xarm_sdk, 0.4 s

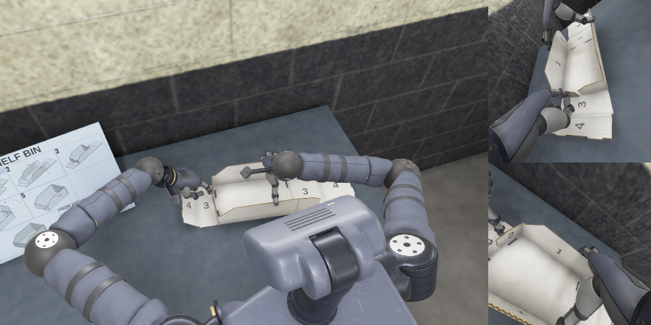R 492 -126 75, -10 2 -99, 98 -17 -10, 96, tips 15 -37 105, 21 130 107, 4 131 108, -12 131 104, -31 125 83. L 543 113 46, -2 9 -100, -29 95 9, 0, tips 33 -78 95, 28 -110 121, 5 -41 64, -10 -37 59, -22 -37 55. Camera -96 170 1069, 56 -20 -80, -34 -94 0
right.set_servo_cartesian([491.8, -126.1, 75.5, -174.2, -0.3, 79.9])
right.set_gripper_position(850)
right.move_thumb(14.6, -37.1, 105.1)
right.move_index(20.9, 130.3, 106.8)
right.move_middle(4.4, 130.8, 108.2)
right.move_ring(-12.3, 130.8, 104.1)
right.move_little(-30.7, 125.0, 83.3)
left.set_servo_cartesian([543.2, 113.2, 45.6, 175.0, 0.3, -163.2])
left.set_gripper_position(0)
left.move_thumb(32.5, -77.9, 94.9)
left.move_index(28.5, -109.9, 121.3)
left.move_middle(5.1, -40.5, 64.1)
left.move_ring(-10.0, -37.3, 58.8)
left.move_little(-22.0, -37.5, 55.0)

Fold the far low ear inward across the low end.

right.set_servo_cartesian([492.1, -128.3, 65.5, -174.9, 0.1, 79.8])
right.move_thumb(14.3, -31.2, 110.3)
right.move_index(20.2, 126.1, 109.2)
right.move_middle(4.3, 130.8, 108.2)
right.move_ring(-12.2, 130.8, 104.1)
right.move_little(-30.4, 125.6, 82.9)
left.set_servo_cartesian([547.7, 54.8, 45.2, 174.9, 0.4, -157.2])
left.move_thumb(32.5, -77.8, 94.9)
left.move_index(28.6, -107.0, 121.3)
left.move_middle(5.1, -39.7, 63.6)
left.move_ring(-10.0, -37.2, 58.7)
left.move_little(-22.0, -37.2, 55.2)
